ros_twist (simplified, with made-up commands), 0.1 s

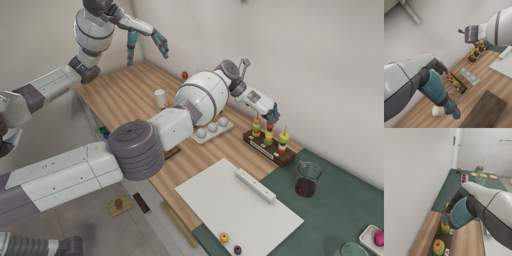R 1066 -20 169, 46 12 -88, 25 -97 0, 2, tips 29 42 153, 24 74 155, 9 55 85. L 689 274 398, 0 0 -100, -100 0 0, 119, tips 22 14 152, 30 -130 154, 6 -130 154. Base. Camera 584 -700 756, 19 78 -60, 94 -32 -11

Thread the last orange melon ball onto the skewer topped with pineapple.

right_twist: {linear: {x: -0.123, y: -0.098, z: 0.061}, angular: {x: 0.01, y: 0.00, z: -0.04}}
right_gripper: {position: 0.013}
right_thumb: {thumb_x: -0.025, thumb_y: -0.039, thumb_z: 0.000}
right_index: {index_x: -0.010, index_y: 0.041, index_z: 0.000}
right_middle: {middle_x: 0.000, middle_y: 0.000, middle_z: 0.015}
left_twist: {linear: {x: 0.000, y: 0.000, z: 0.000}, angular: {x: 0.00, y: 0.00, z: 0.00}}
left_gripper: {position: 0.119}
left_thumb: {thumb_x: 0.000, thumb_y: 0.000, thumb_z: 0.000}
left_index: {index_x: 0.000, index_y: 0.000, index_z: 0.000}
left_middle: {middle_x: 0.000, middle_y: 0.000, middle_z: 0.000}
cmd_vel: {linear: {x: 0.000, y: 0.000}, angular: {z: 0.00}}
